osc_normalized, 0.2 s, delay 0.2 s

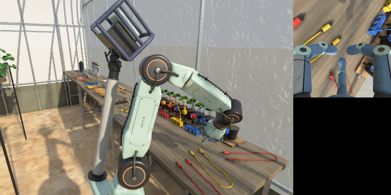R 381 1 100, 15 56 -82, 94 17 29, 22, tips 0 -19 133, 17 9 133, -17 9 133. Base. Camera -273 -509 561, 50 81 -30, 85 -52 -1

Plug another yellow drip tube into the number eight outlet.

[0.000, 0.000, 0.000, 0.000, 0.000, 0.000, 0.69, 0.000, 0.000, 0.000, 0.000, 0.000, 0.000, 0.000, 0.000, 0.000, 0.005, -0.062, 0.000]
